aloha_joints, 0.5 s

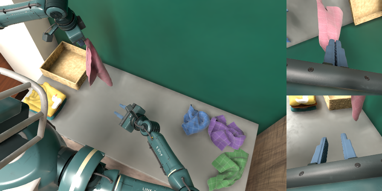R joints 82 84 -102 130 -58 25 -72, 376 -165 953, 32 80 -51, 94 -19 28, 30. L joints 127 17 -91 79 112 -97 28, 468 31 1214, 23 -5 -97, 58 81 10, 2. Torso joints 371. Base. Camera -14 -397 1911, 46 15 -88, 39 -92 5
[2.213, 0.289, -1.590, 1.383, 1.962, -1.695, 0.493, 0.02, 1.439, 1.460, -1.776, 2.273, -1.018, 0.430, -1.256, 0.27, 0.371, 0.000, 0.000, 0.000]

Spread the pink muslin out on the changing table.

[2.232, 0.261, -1.623, 1.348, 1.983, -1.712, 0.708, 0.00, 1.098, 1.383, -1.583, 2.203, -0.289, 0.301, -1.865, 0.27, 0.371, 0.000, 0.000, 0.000]
